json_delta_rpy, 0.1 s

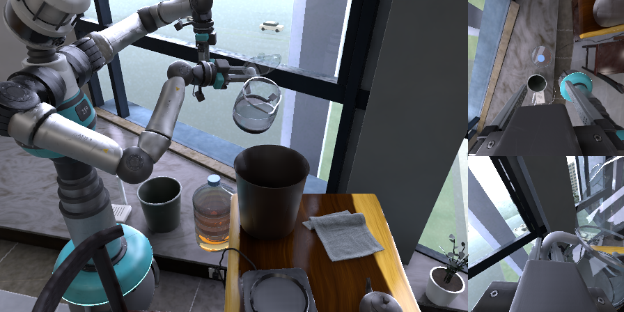R 545 156 407, 82 54 -17, 43 -79 -43, 18. L 371 312 348, 0 0 -100, 0 -100 0, 80. Camera 582 -824 780, -8 82 -56, 100 10 0

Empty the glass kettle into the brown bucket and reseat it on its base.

{"right": {"position": {"x": 0.9, "y": -1.7, "z": 2.6}, "rotation": {"roll": 1.5, "pitch": 0.9, "yaw": 0.0}, "grip": 0.00}}
